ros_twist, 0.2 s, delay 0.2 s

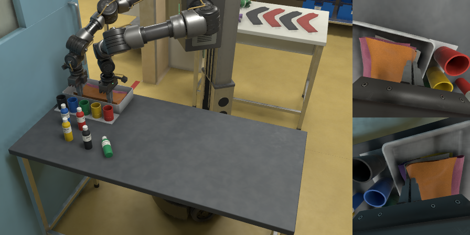R 622 -63 54, 0 0 -100, -59 -81 0, 2. L 481 39 53, 0 0 -100, 59 81 0, 2. Base. Camera 614 1632 1142, -23 -76 -61, -96 28 1

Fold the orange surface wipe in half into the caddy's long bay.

right_twist: {linear: {x: 0.000, y: 0.000, z: 0.000}, angular: {x: 0.00, y: 0.00, z: 0.00}}
right_gripper: {position: 0.015}
left_twist: {linear: {x: 0.000, y: 0.000, z: 0.000}, angular: {x: 0.00, y: 0.00, z: 0.00}}
left_gripper: {position: 0.019}
cmd_vel: {linear: {x: 0.000, y: 0.000}, angular: {z: 0.00}}
